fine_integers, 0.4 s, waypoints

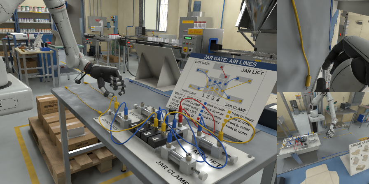R 612 18 46, -4 -81 -58, 100 -6 1, 11, tips 24 43 155, 25 90 156, 8 62 105, -14 57 94, -31 56 84. Base. Camera -2 -849 390, 63 72 -29, 76 -65 2
61209,1764,4558,17071,16050,-8719,1137,2413,4329,15475,2518,9034,15635,840,6156,10476,-1390,5714,9353,-3069,5560,8429,0,0,0

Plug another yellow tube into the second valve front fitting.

60679,818,4745,18997,14456,-9708,1104,2413,4268,15451,2513,8999,15622,831,6177,10510,-1397,5719,9356,-3043,5552,8429,0,1,2
